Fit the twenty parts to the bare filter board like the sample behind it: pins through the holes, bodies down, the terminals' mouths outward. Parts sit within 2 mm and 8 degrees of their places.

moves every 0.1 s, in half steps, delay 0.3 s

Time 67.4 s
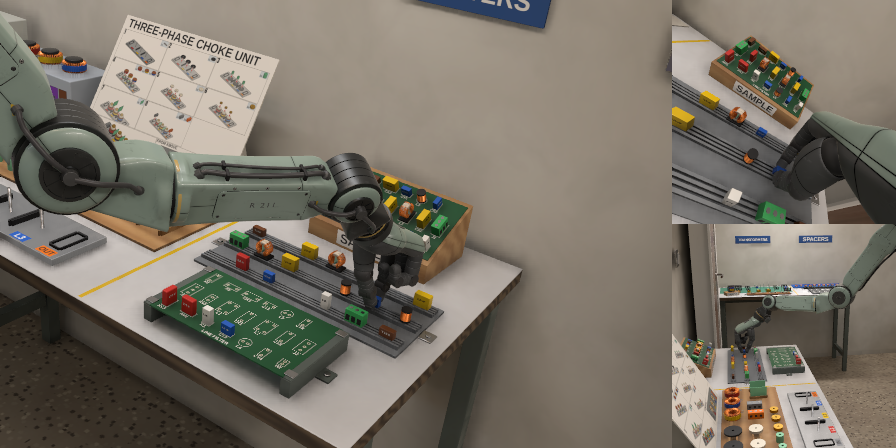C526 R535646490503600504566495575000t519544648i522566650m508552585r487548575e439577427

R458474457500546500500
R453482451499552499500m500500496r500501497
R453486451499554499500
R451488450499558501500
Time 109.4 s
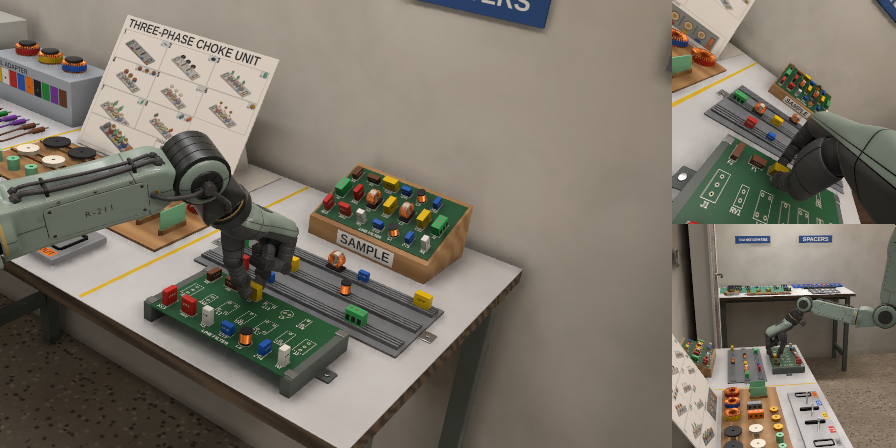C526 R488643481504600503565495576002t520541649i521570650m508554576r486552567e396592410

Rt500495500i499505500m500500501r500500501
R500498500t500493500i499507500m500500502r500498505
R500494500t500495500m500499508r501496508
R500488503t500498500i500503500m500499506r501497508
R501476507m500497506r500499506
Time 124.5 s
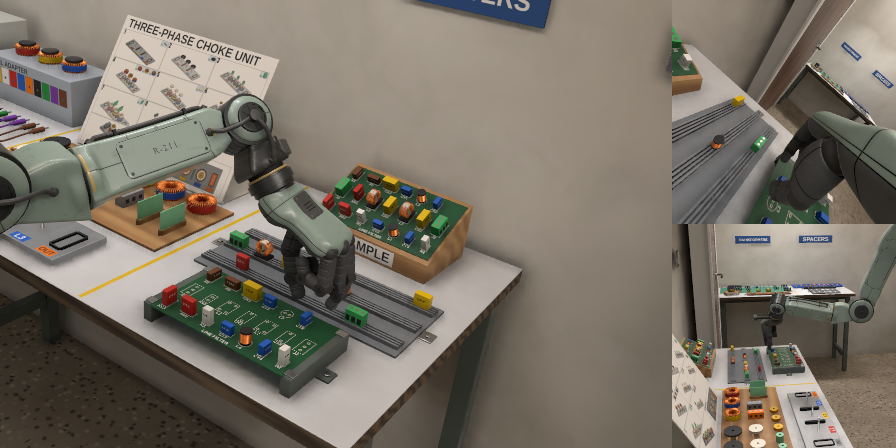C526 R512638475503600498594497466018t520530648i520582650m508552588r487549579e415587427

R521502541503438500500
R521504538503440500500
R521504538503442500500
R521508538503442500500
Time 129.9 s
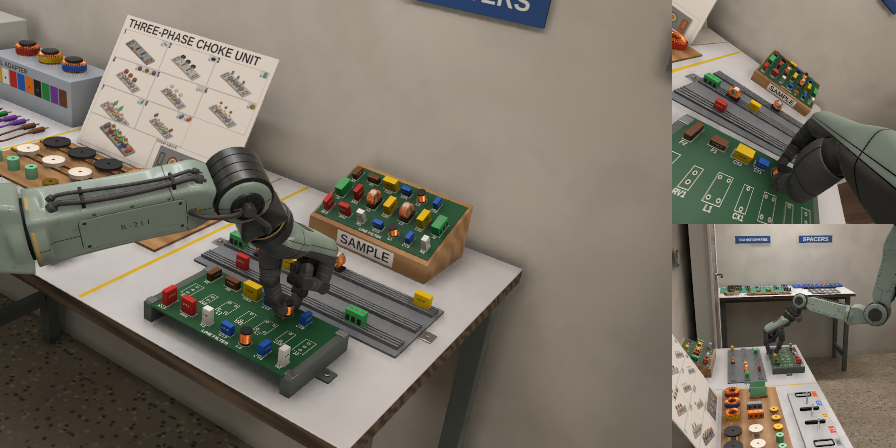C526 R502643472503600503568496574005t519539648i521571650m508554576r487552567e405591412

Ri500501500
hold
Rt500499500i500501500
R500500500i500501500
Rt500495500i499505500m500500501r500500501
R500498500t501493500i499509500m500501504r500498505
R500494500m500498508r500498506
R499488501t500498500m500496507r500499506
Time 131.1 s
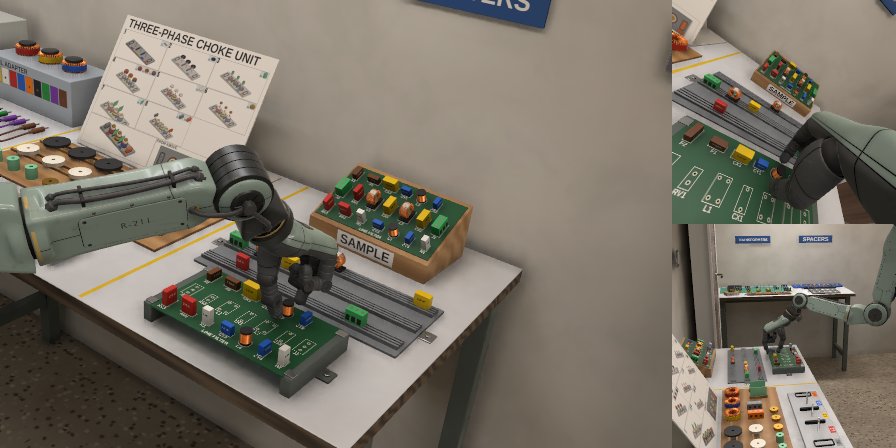C526 R502640473502600503568496573015t520532648i520581650m508551585r487550575e404591412

R465480586500496500500
R459490597m500500501
R456500600500498500500
R456506600500496500500t500499500
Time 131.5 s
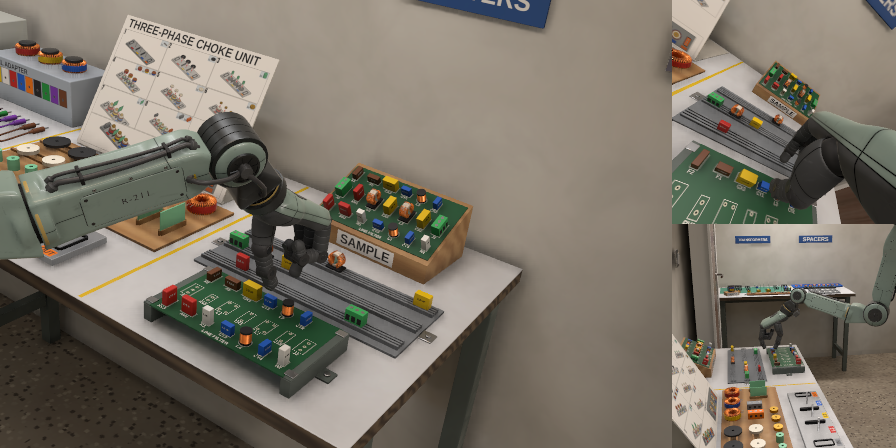C526 R496634487503600503567496574016t519532648i521581650m508552589r487548580e405591415

R459512600
R459518597503498500500
R462522586503498500500
R470524571
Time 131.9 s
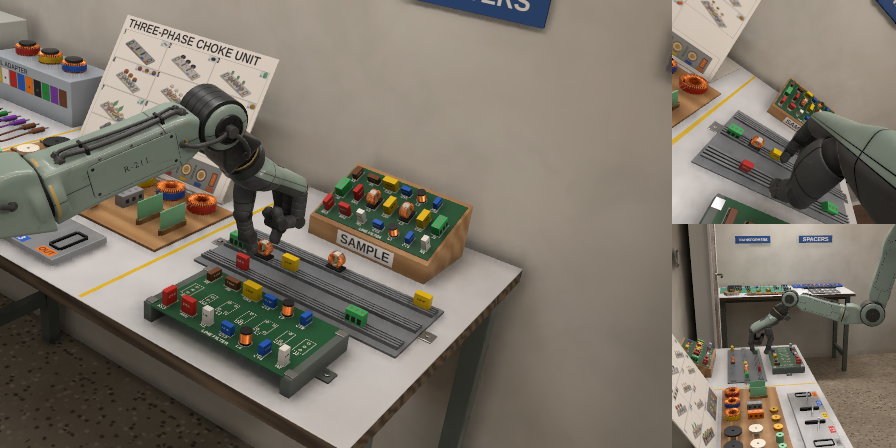C526 R487634507503600502565497576016t519532648i521581650m508552589r487548580e407589423

R478524550501498501500
R486522535
R492518518
R497510508
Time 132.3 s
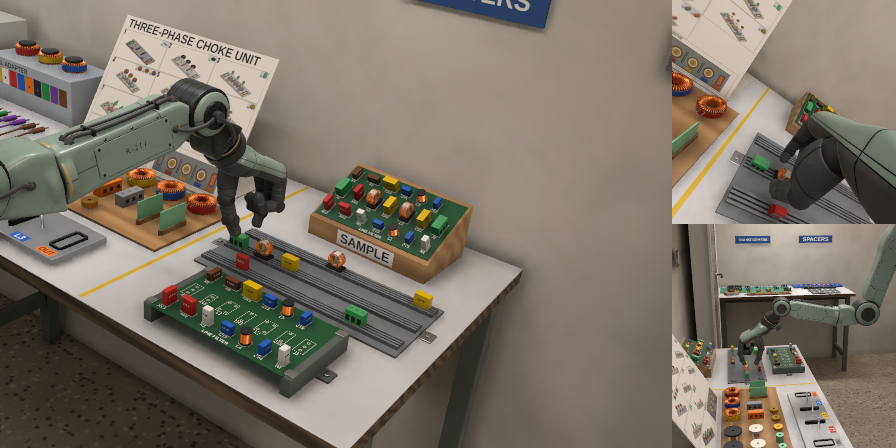C526 R479640526502600502564497576016t519531648i521581650m508552589r487548580e409587431

hold
hold
R501500499
hold
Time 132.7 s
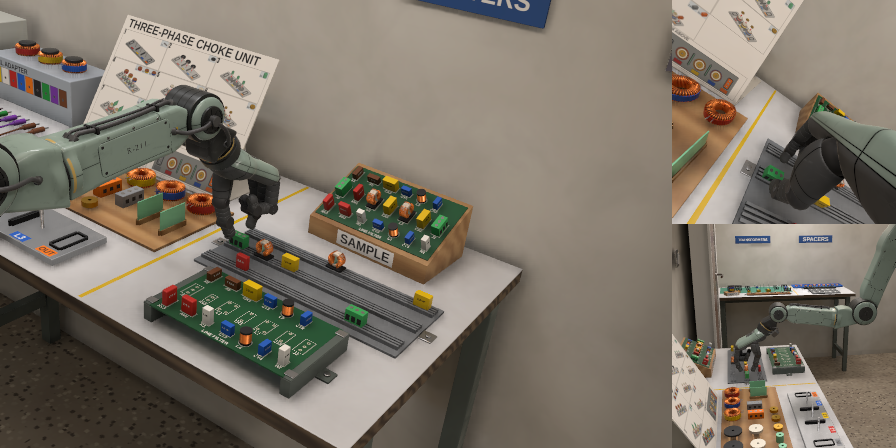C526 R478643528502600502564497577017t519531648i521581650m508552589r487548580e409587432

hold
hold
R499512499501500499500t500503500i500496500
R499522499t500504500i500495500
R499520499501498499500i500495500
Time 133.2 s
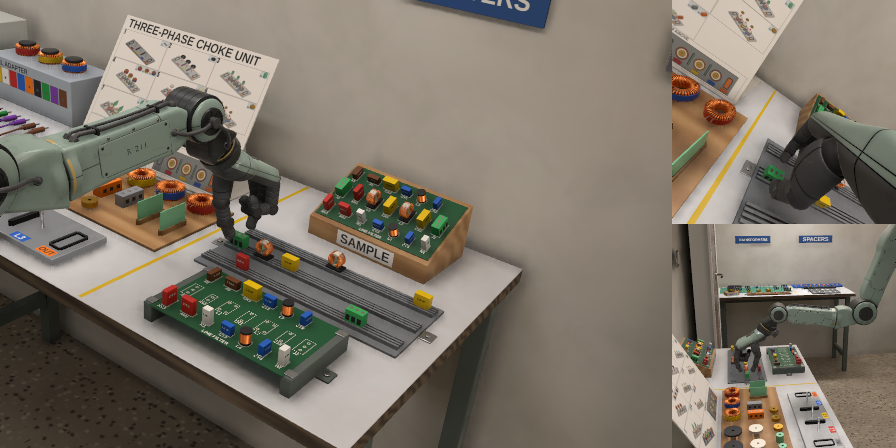C526 R478643528502600503564497577017t519531648i521581650m508552589r487548580e409587432

R500512500t500503500i500495500
R500508500t500503500i501495500
R500502500t500503500i501494500
Rt500503500i501494500
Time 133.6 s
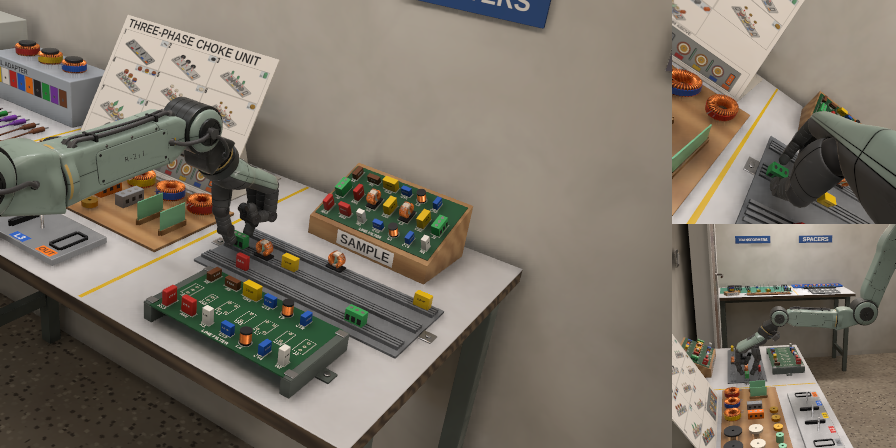C526 R478647528503600504563495577009t520535648i521575650m508552589r487548580e409587431

Rt500503500i500495500
Rt500504500i500499499
Rt500503499i500495498
Rt501509497i502488496m500500497r500501497
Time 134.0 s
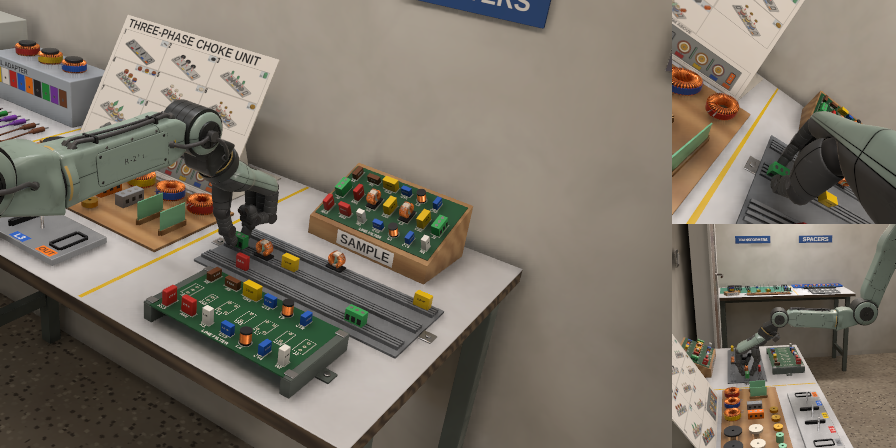C526 R478647528503600504563495577005t520538648i522571651m508552589r487548580e409587431

Rt501515495i503482494m500500496r500500496
R500492500500502500500t501516495i503482494
R499482496500504500500t501516495m500500496r500500497
R495474483500516500500m500500496r500500497
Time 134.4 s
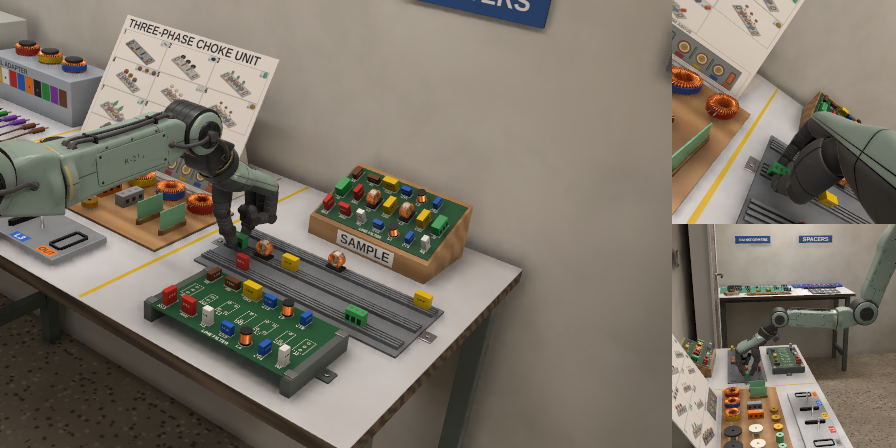C526 R478647528503600504563495577003t520539648i522569650m508552587r487549577e409587431

R492472467500532500500t502517495r500500497
R488474454500546500500m500500496r500501497
R484478447500554500500r500501497
R483482440499560499500m500500496r500501497
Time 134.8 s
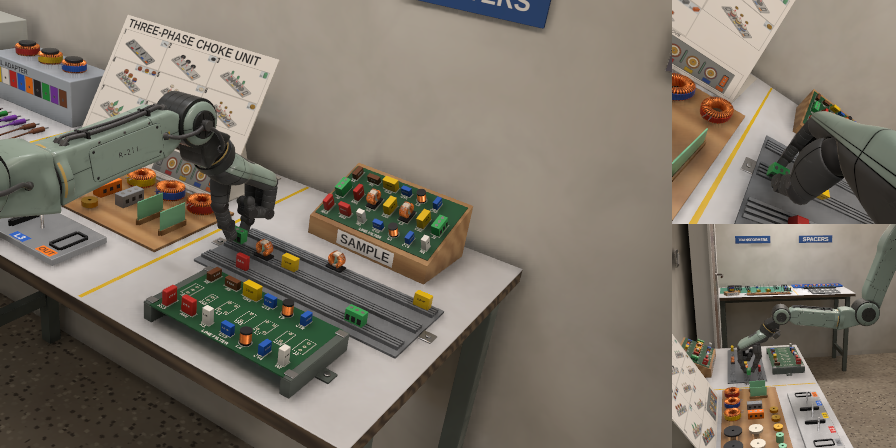C526 R477642524503600504573495568002t519539648i522568650m508553583r487548573e406588429

R482486435497566500500
R480488431497570500500m500500497r500501497
R481488428497574500500
R481492426497576500500m500501498r500501498
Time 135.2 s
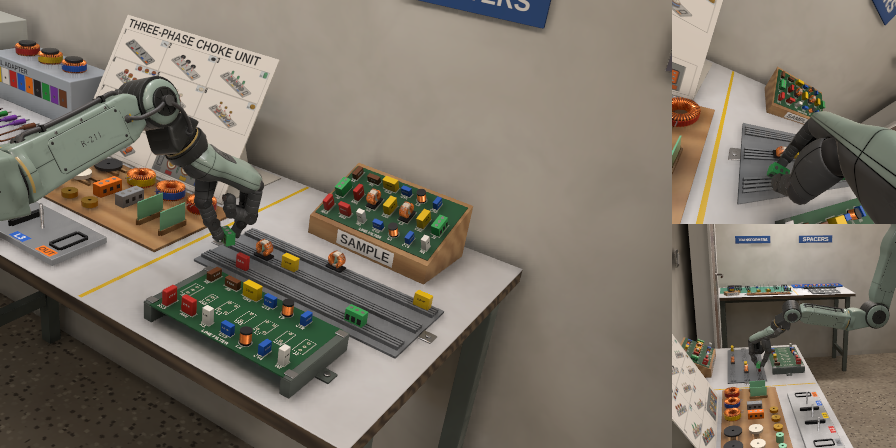C526 R473638511505600502596495529002t519539648i522568650m508553579r487550570e400590423

R481496426497576500500
R481500428499572501500
R483504437497564503500
R488510451496550501500
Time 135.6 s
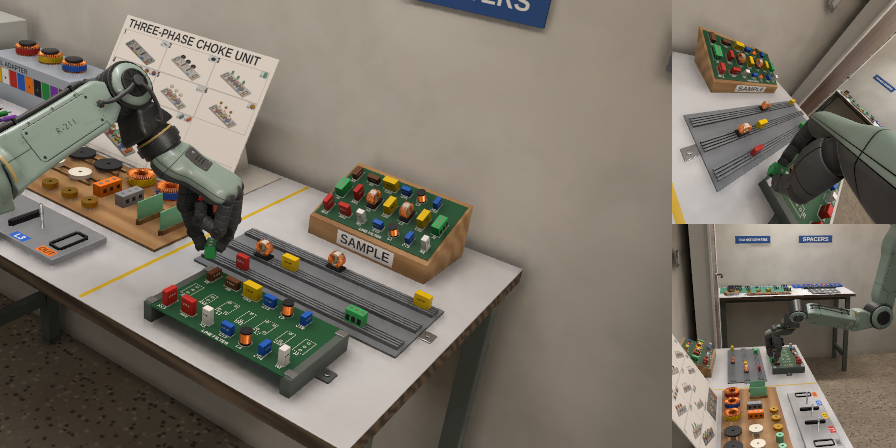C526 R469636493505600499594495466003t519539648i522568650m508554576r487551567e398591423

R492516464496536501500
R494518478499524501500
R498514491
R500510497
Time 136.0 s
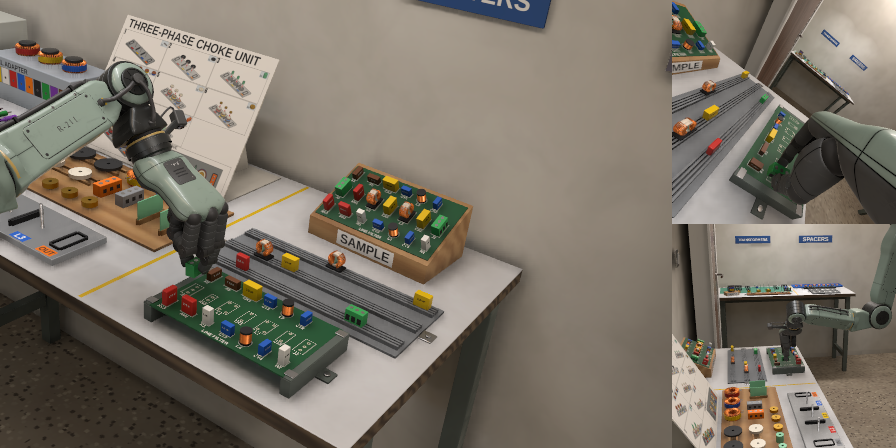C526 R466638483504600497578495438003t519539648i522568650m508554576r487551567e398590424

hold
R500500500499500501500
hold
hold
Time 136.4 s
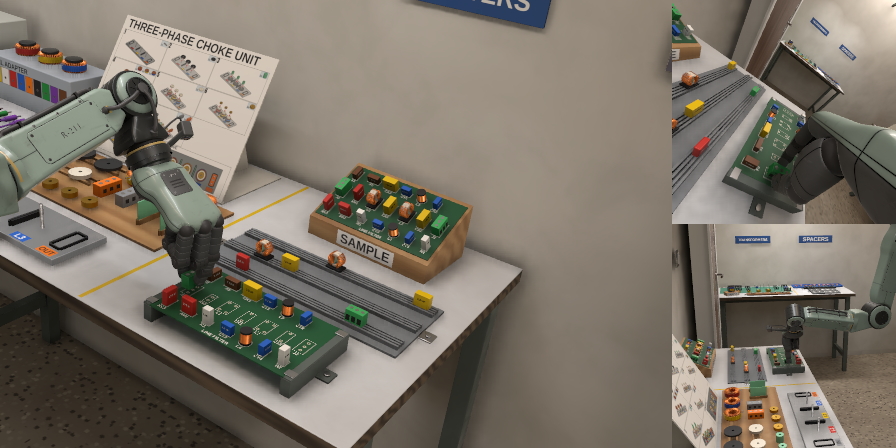C526 R466640482504600496575495434003t519539648i522568650m508554576r487551567e399590424

hold
R501502499501500501500
R503504497506500503500
R503506497
R501508499
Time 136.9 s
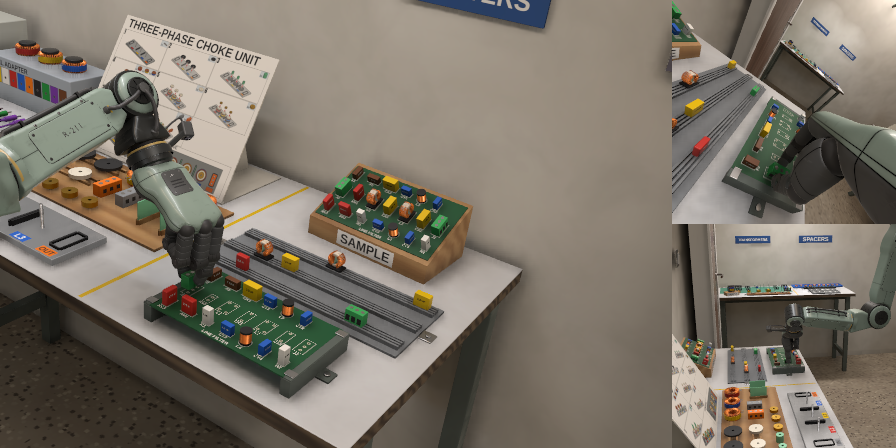C526 R466641482503600496575496434003t519539648i522568650m508554576r487551567e399590425

R500508500
R500508500
hold
hold
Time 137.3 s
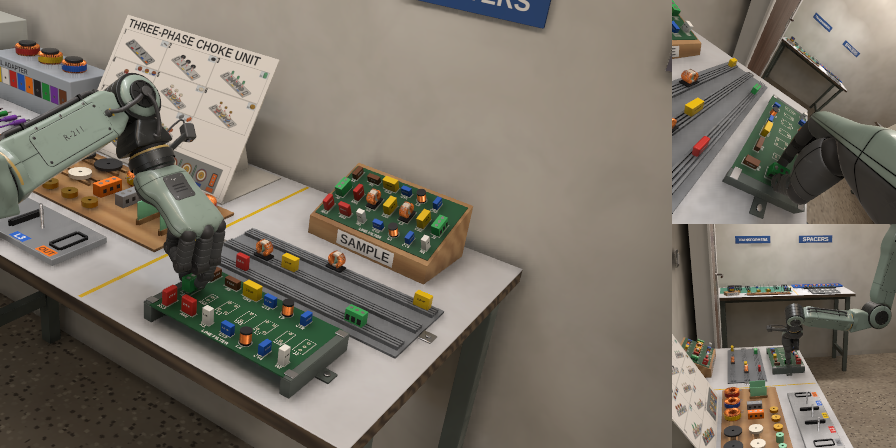C526 R466642482502600499575498434003t519539648i522568650m508554576r487551567e399590424

hold
R500502500t502513496i502488495r500501500
Rt501504499i501496499
Rt500499500i500501500r500499500
Rr500499500
Rt500499500
R500500500t500499500i500501500
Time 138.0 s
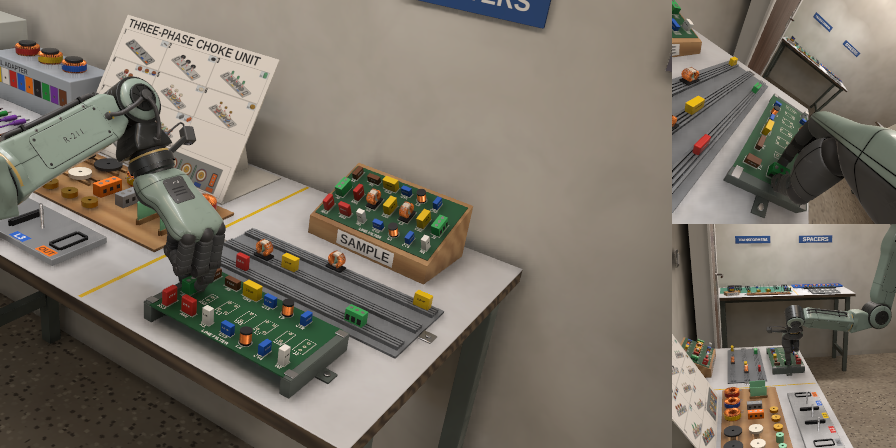C526 R466643482502600499575498434005t519537648i522570650m508554576r487550567e399590424

Rt500497500i499503500
Rt501494500i499508500m500499503r500499504
R500496500i499508500m500497505r500499506
R501490501500498500500t500498500i499505500m500499508r500500508
R504480507500488500500t500501500m500500505r500499507
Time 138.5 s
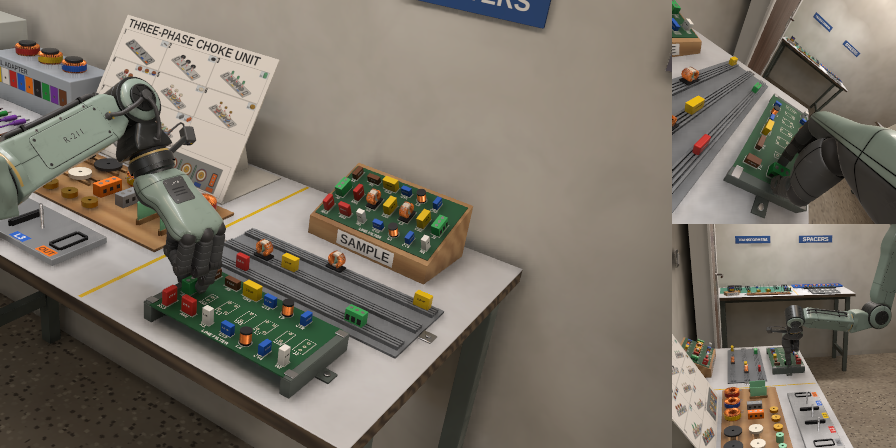C526 R466643482502600498575498434010t519534648i521573650m508553577r487550568e399590424

R508476515500474500500t500503500m500500504r500499506
R514478525500458500500m500500503
R520484533500444500500r500500502
R522488539500432500500m500500503r500500501
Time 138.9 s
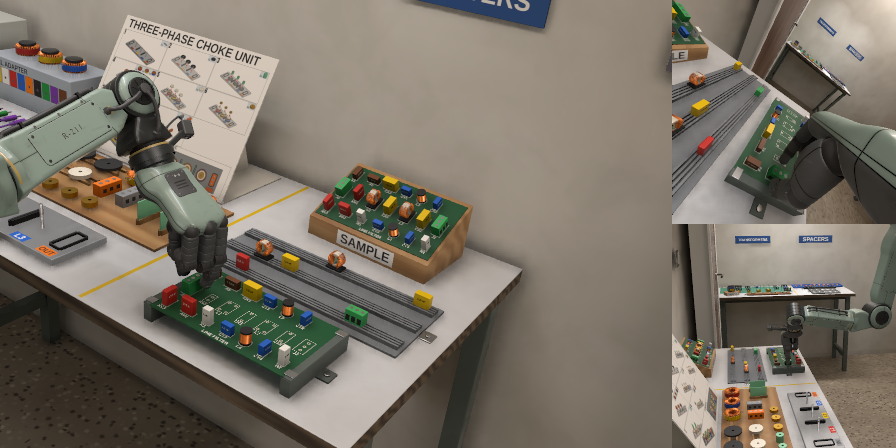C526 R467639484502600499584498446013t520533648i520578650m508552584r487548578e398590423

R526492544501426499500m500500503
R525496545501426499500
R525500542501428499500m500501502
R524502541503432497500
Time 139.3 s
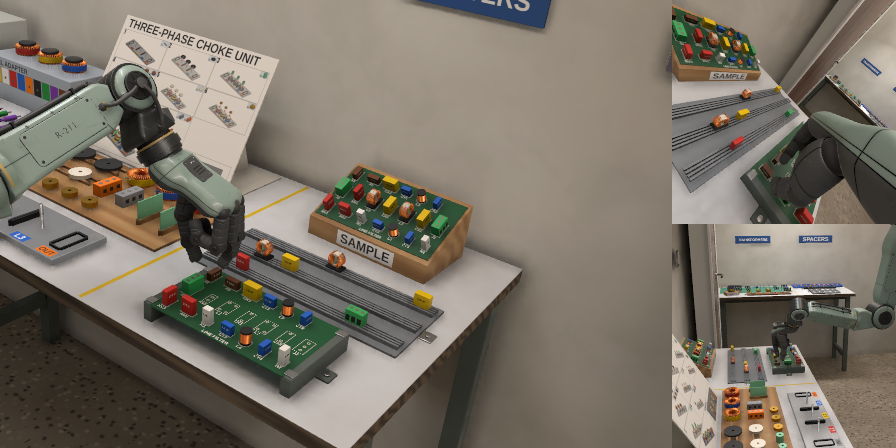C526 R472636492502600499599498488012t520534648i520578650m508551587r487548579e397591419

R521504538503436497500
R521508535503440500500
R521510535503442500500
R520514531503448500500
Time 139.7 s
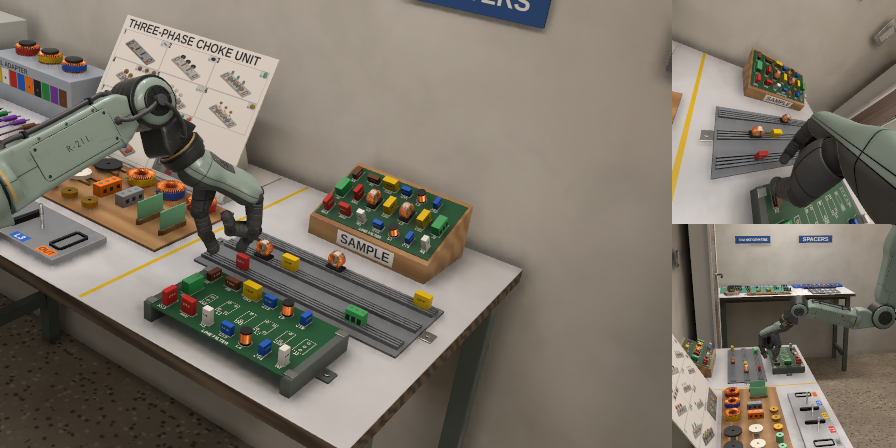C526 R477637501503600500592497539012t520534648i520578650m508552589r487548579e398591417

R515516522503460500500
R509516516503472500500
R504514510503486500500
R503510503501496499500
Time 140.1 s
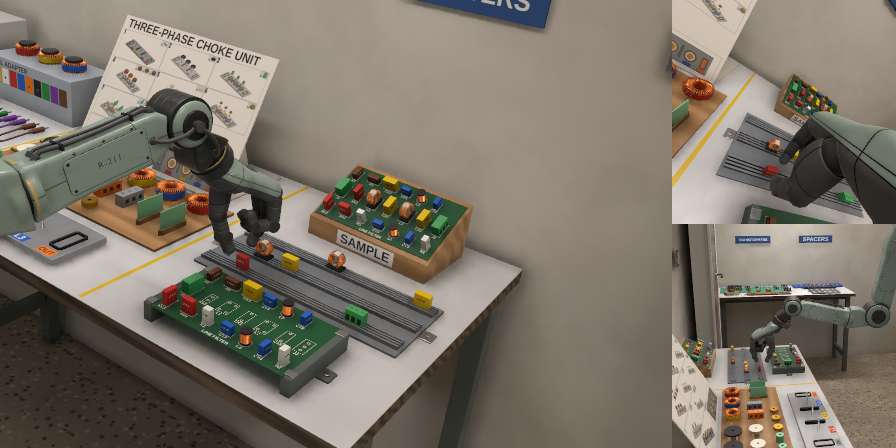C526 R481640508502600502570497571012t520534648i520578650m508552589r487548579e403590420

hold
hold
hold
hold
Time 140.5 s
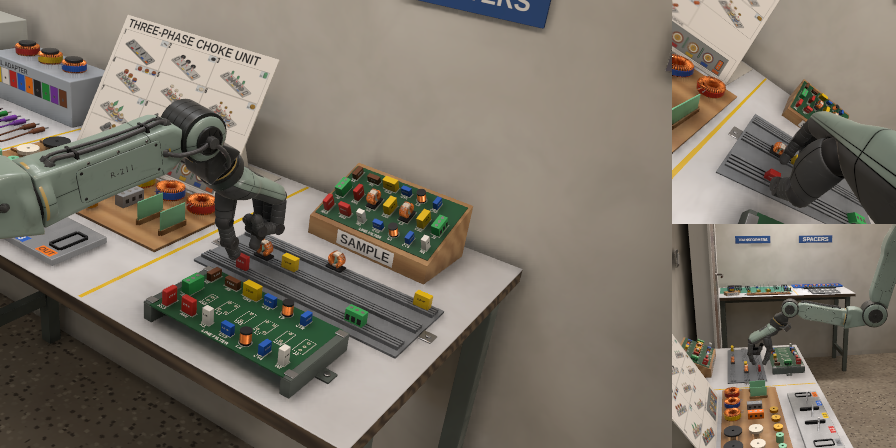C526 R482642509503600503565496576012t520534648i520578650m508552589r487548579e404590420

hold
R499512501500498500500t500501500i501497500
R499524501501498499500t500504500i501494500
R500522500
R499514499t499504500i500494500
Rt499503500i500494500
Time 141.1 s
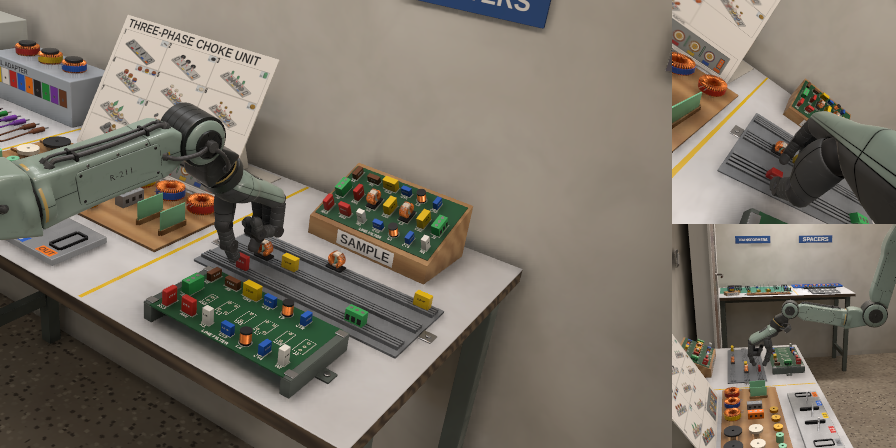C526 R482645509503600503565496576008t520536648i521574650m508552589r487548579e404590420

R500502500t500503500i501494500
Rt500504500i501494500
Rt500504500i501494500
Rt500502500i500496499
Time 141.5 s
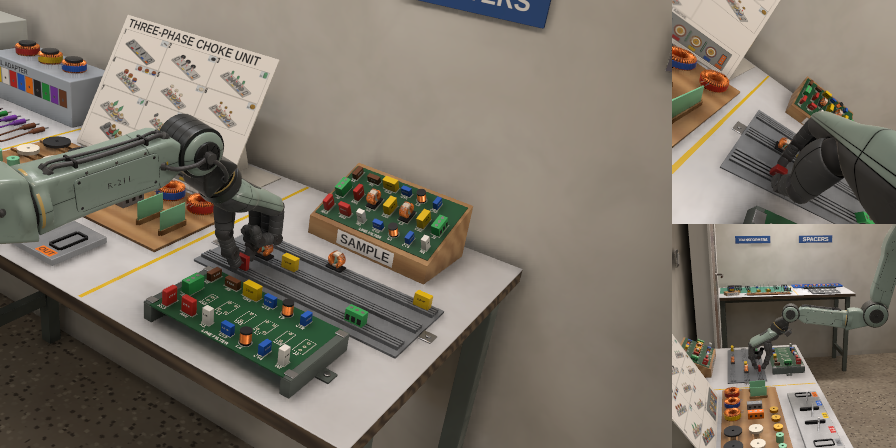C526 R482646509503600503565495576002t519540648i522568651m508552589r487548579e403590420

Rt501508498i502490496m500500498r500500498
Rt502514495i503484493m500500496r500500496
R499500499t502519493i503485493
R499494499t502521493i502484493m500500496r500500496
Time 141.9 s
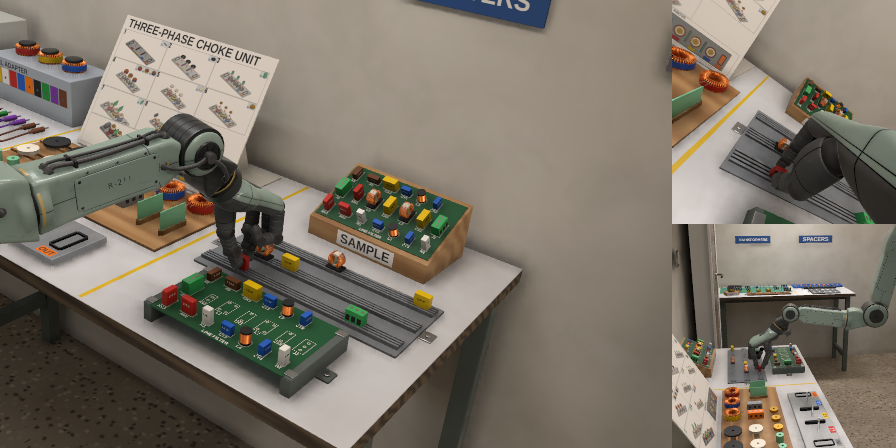C526 R482646509503600504565495576000t519540649i522564651m508552588r487548578e403590420

R499484499500502500500t502520494i503479493m500500496r500500497
R496476490500516500500m500500496r500500497
R494472478500530500500t503517495i504477492m500500496r500501497
R491474470500544500500
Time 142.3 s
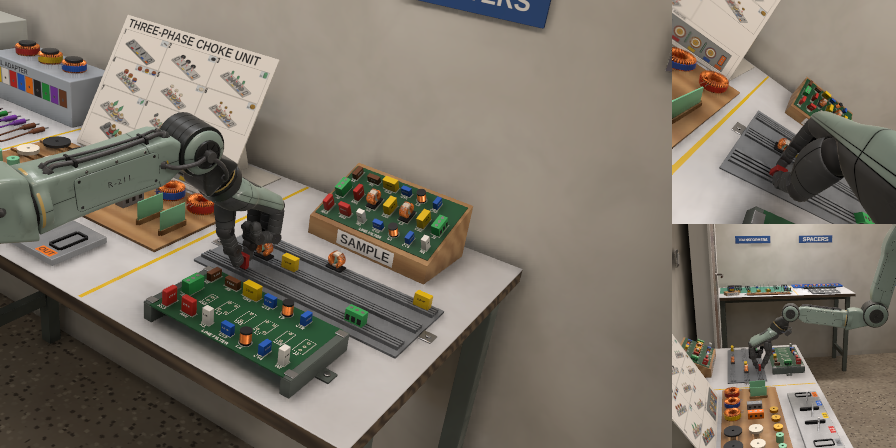C526 R482645509503600503565495576000t519544648i522566651m508552584r487549574e403590420

R490478466500552500500t504520493i503480492m500500496r500501497
R489482461500558500500
R489484458500562500500m500501497r500501497
R486488456497564500500
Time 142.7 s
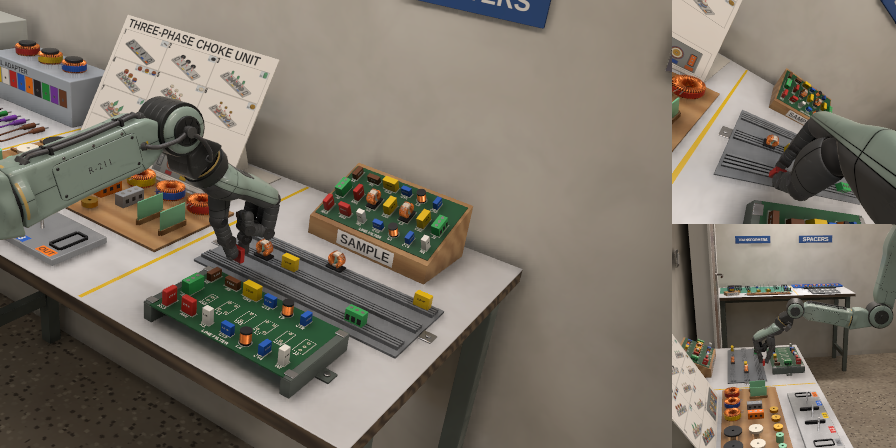C526 R480639501504600503588495547000t518542649i526564651m508552578r487550570e398591416

R487490453497570500500
R487492450497576500500t507519494i496480491m500501499r500501499
R485494448499578501500
R487500450499574501500t509519494
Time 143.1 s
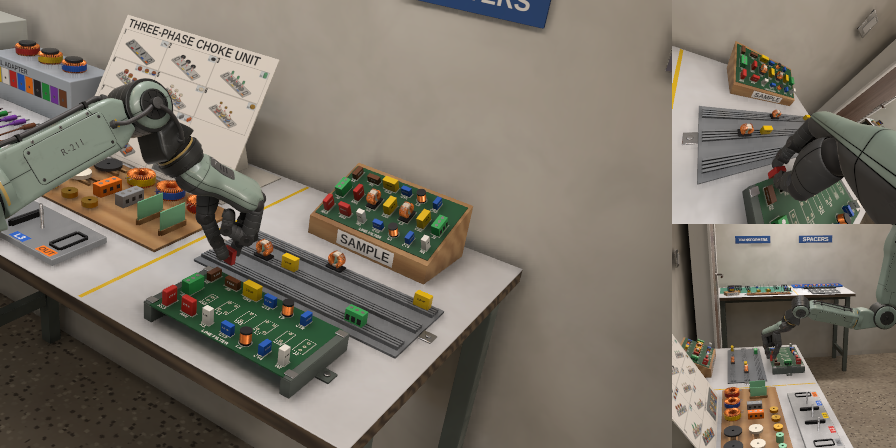C526 R477636492505600501600495504000t517544648i530563651m508553576r487550568e396592416

R489504456497566500500
R490508463496556501500
R493514474497540503500t510518494i496478491
R495518483497526503500
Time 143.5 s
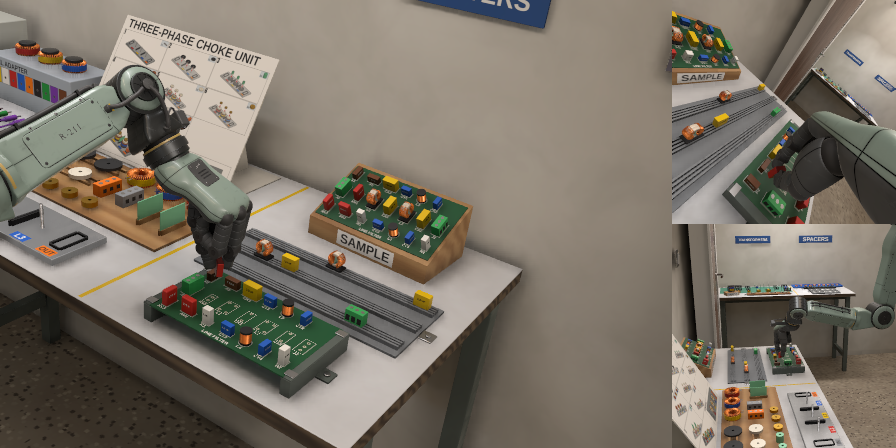C526 R474636481505600498587495451000t518544648i530563651m508554576r487551567e398591421

R498516491499514501500
R501510499t509520493i502480492
R500506500t507521493i503482493
hold
